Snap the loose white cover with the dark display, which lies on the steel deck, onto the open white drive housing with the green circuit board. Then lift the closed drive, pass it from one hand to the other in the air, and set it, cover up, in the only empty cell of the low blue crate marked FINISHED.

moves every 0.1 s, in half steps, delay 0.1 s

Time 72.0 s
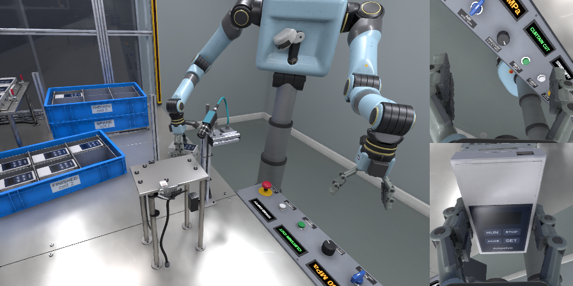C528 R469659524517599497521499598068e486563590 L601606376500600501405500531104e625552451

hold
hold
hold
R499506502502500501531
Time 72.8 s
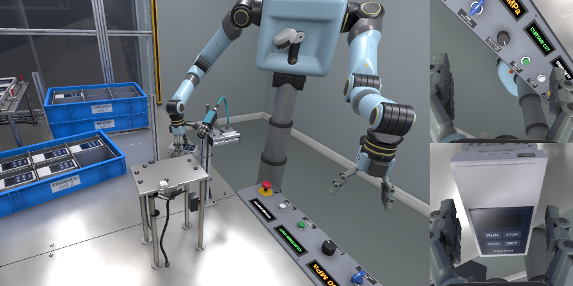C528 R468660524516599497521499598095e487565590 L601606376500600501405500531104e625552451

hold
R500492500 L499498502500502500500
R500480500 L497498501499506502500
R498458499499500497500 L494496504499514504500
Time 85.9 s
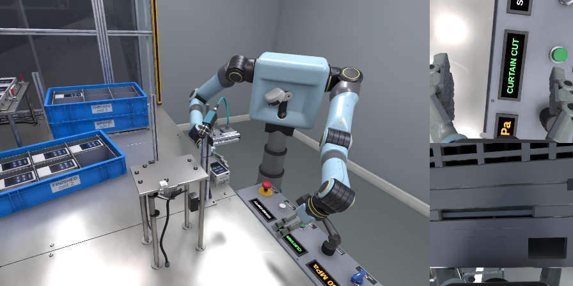C528 R514655473547538420586499550073e486618597 L569651395476589540586500551104e614600445

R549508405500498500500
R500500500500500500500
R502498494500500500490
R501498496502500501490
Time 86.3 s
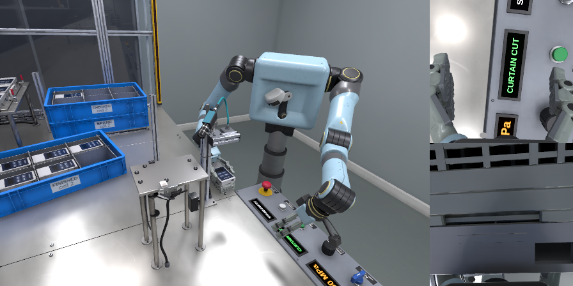C528 R519655465547537420587499550072e498631590 L569651395476588540586500551104e614600445

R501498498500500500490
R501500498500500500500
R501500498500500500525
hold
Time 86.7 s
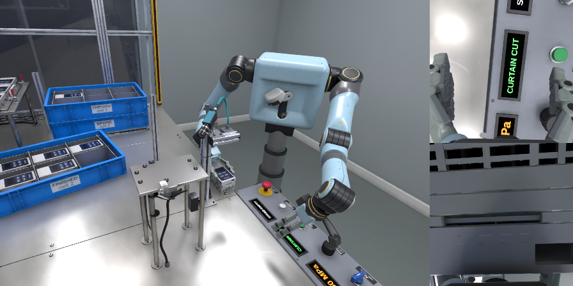C528 R519654464547538420587499550072e499631590 L569651395476588540586500551104e614600445

hold
hold
hold
hold
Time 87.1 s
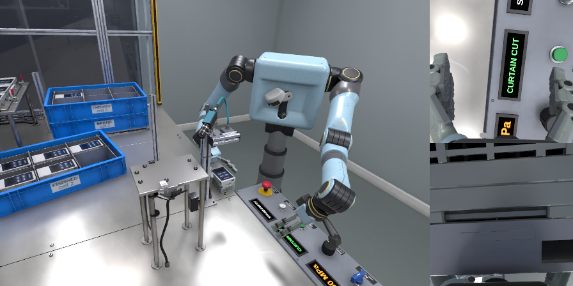C528 R519654464547538420587499550100e499631589 L569651395476588540586500551104e614600445

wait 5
R497498507
R492498516
R482498532
R472496545497498501500
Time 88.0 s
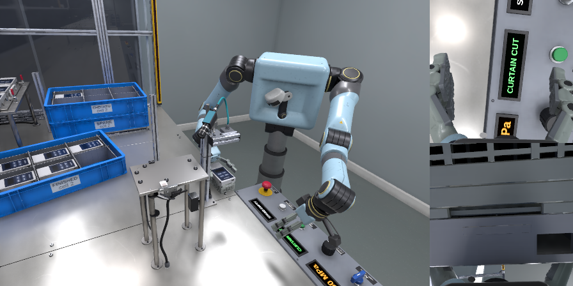C528 R518654466547538420587499550100e497629591 L569651395476588540586500551104e614600445

R469502553497496501500
R473512548
R480526535
R490536522
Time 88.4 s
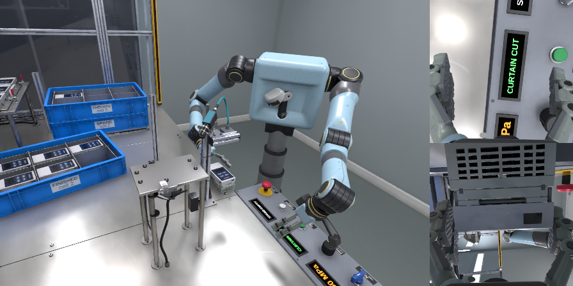C528 R512655475548538421586500552100e483615598 L569651395476588540586500551104e614600445

R496534511
R500522506
R499512502
hold
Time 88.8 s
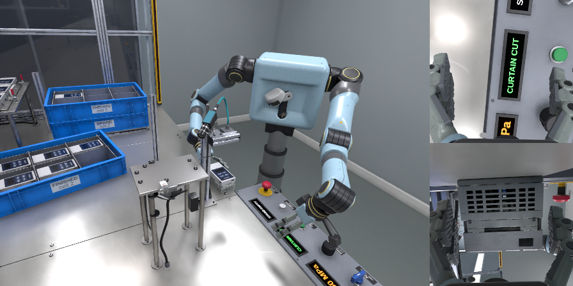C528 R511661478548537421586500552100e485616600 L569651395476588540586500551104e614600445

hold
hold
R501498503500500500460
R502500501500500500460
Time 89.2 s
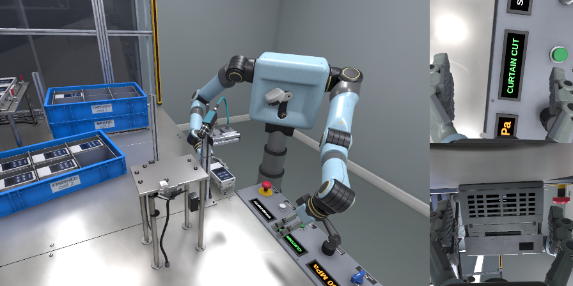C528 R511662478548537421586500552100e486616599 L569651395476588540586500551104e614600445

R500500500500500500460
R500500500500500500460
R500498500500500500460
R500498500500500500490
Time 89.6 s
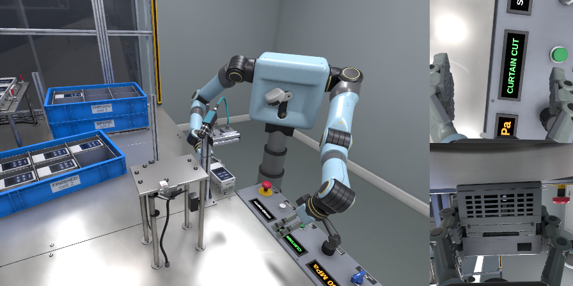C528 R511662478548537421586500552074e486616599 L569651395476588540586500551104e614600445

R500498500500500500490
R500498500500500500490
hold
hold
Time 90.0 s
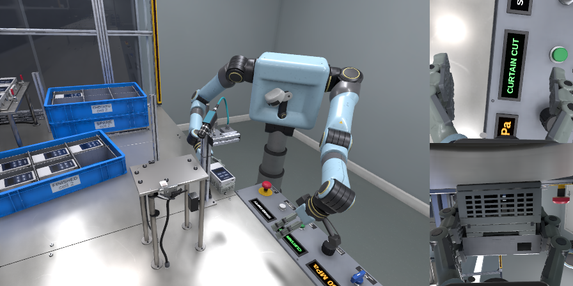C528 R511662478548537421586500552072e486616599 L569651395476588540586500551104e614600445

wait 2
R499482502
R497466501
R496456500
R496458499
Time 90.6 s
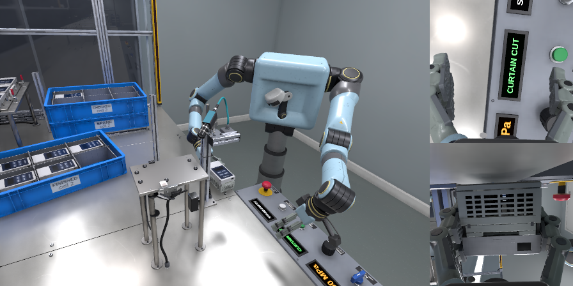C528 R510660478548538421586500552072e482613600 L569651395476588540586500551104e614600445

R500472500
hold
hold
hold
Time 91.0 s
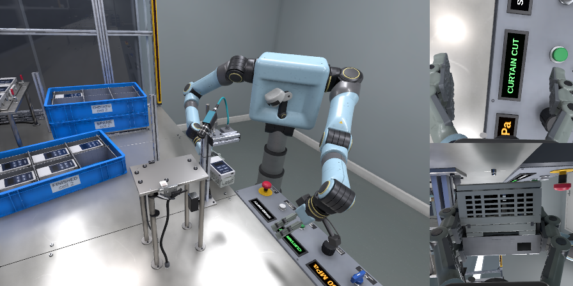C528 R510654478548538421586500552072e475606599 L569651395476588540586500551104e614600445

R506498489498500499500
R513498477
R524498458
R533498440
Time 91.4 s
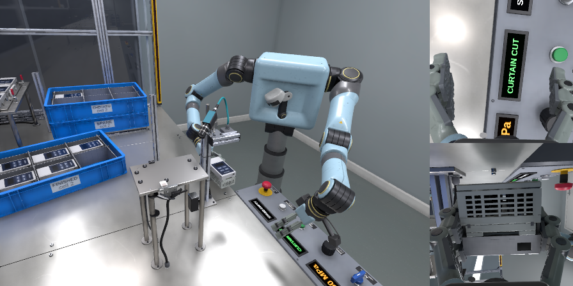C528 R511654476548537421586500552072e479611598 L569651395476588540586500551104e614600445

R541498426
R546498419
R546496417498502499500
R546496419
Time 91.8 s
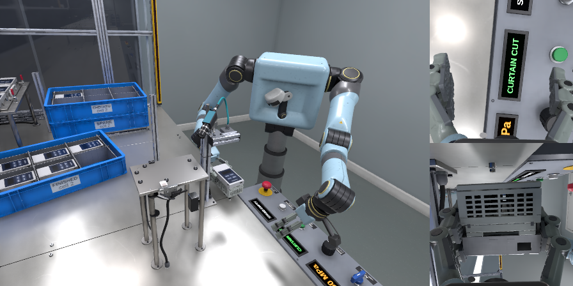C528 R518654464548538421586500552072e499633587 L569651395476588540586500551104e614600445

R546498419
R546498419
R546498417
R546498419
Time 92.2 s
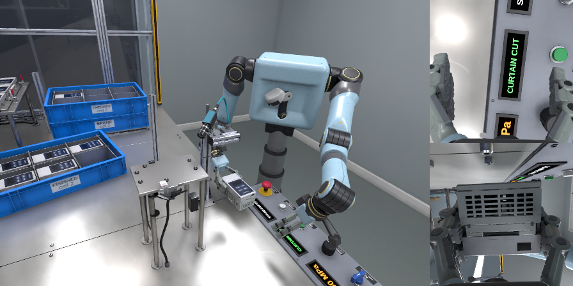C528 R528655445547538420586500551072e521645567 L569651395476588540586500551104e614600445

R542504424498502499500
R536510432
R528518444
R521522457
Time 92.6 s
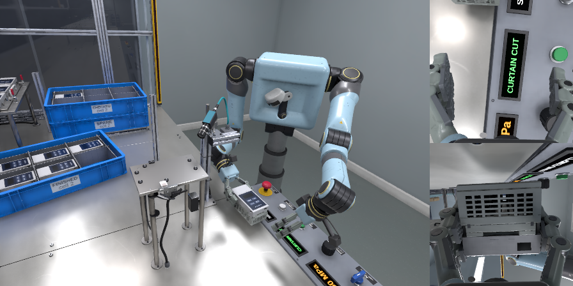C528 R537656429546538420587500550072e535647549 L569651395476588540586500551104e614600445

R513524471
R506522483
R502514494
R500508500
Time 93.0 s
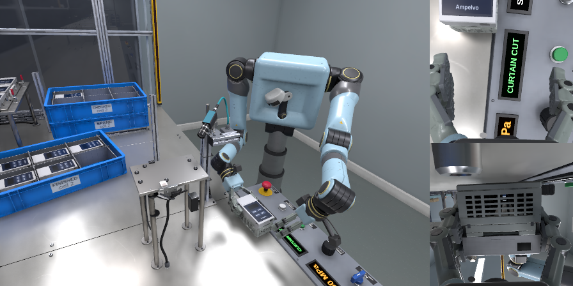C528 R540661421547537420587500550072e539646543 L569651395476588540586500551104e614600445

hold
hold
hold
R499502502500500500517
hold
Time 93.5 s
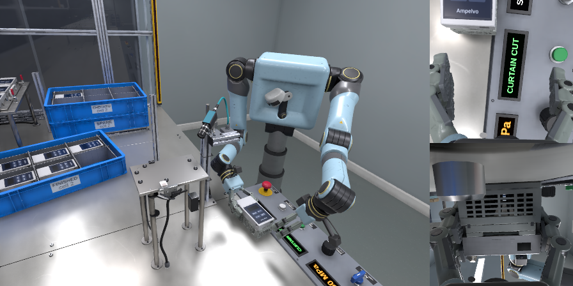C528 R540662421546537420587500550072e539646543 L569651395476588540586500551104e614600445

hold
hold
R498498506 L495498502
R495494513 L486498503
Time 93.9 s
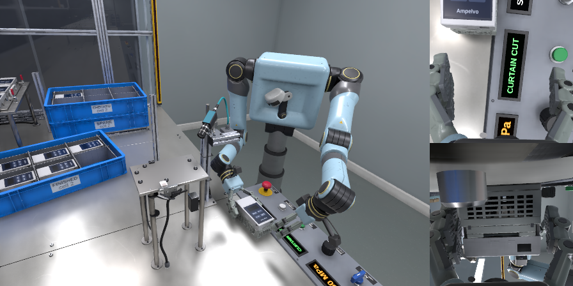C528 R540662421546537420587500550094e539646543 L569651395476588540586500551104e614600445

R488484527 L469500508
R479476545 L448500512
R479468562 L435502518
R489464575 L434508526500502500500
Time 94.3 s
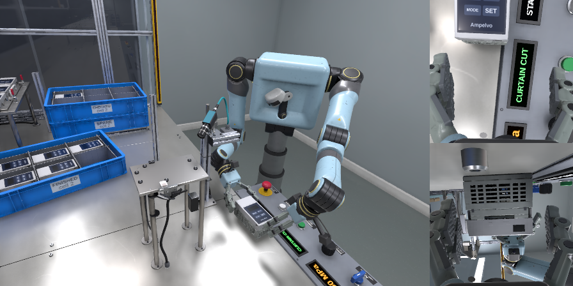C528 R537659428546538420587500550094e536647548 L561652396476588541586500551104e611596444

R507464578 L446518535
R524466578 L459528540
R531472565 L473532539
R525480546 L478526535
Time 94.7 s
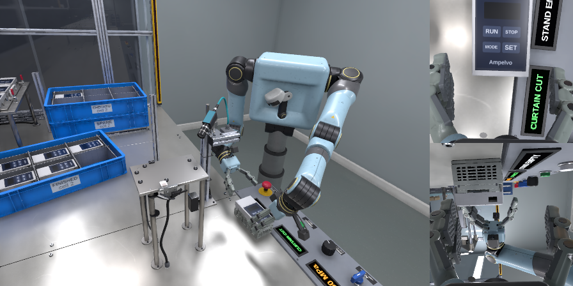C528 R538652444546538420587500550094e536646563 L551656404477588541586499550104e604595447

R514488525 L486518525
L490512515
L495506507
R502500501
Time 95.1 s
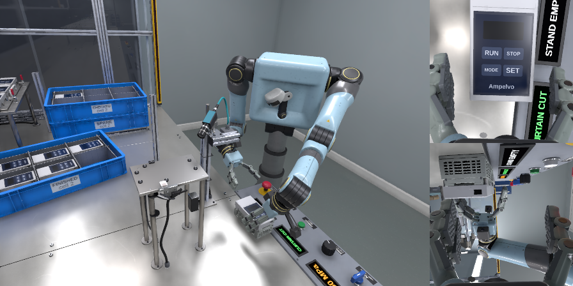C528 R541650449546538420587500550094e540645568 L548660408477588541586500550104e603601452

hold
hold
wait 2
L500498500500500500460
L500498500500500500460
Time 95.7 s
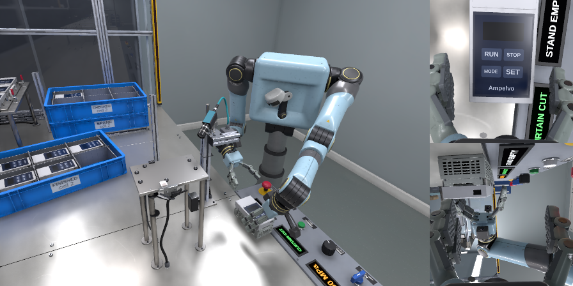C528 R541650449546537420587500550094e540645569 L548660408477588541586500550104e603602452

L499500502500500500460
L501500503500500500460
L502500501500500500460
L500498500500500500460
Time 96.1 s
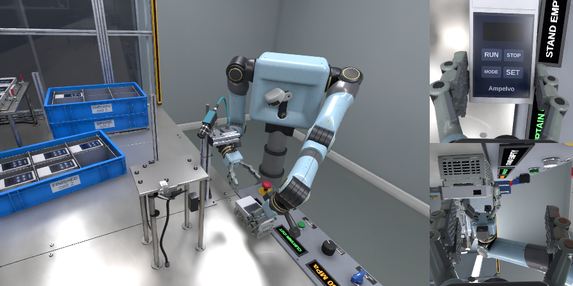C528 R541650449546537420587500550094e540645568 L548660408477588541586500550074e603602453

L500498500499500502490
L500498500500500500490
L500498500500500500490
hold
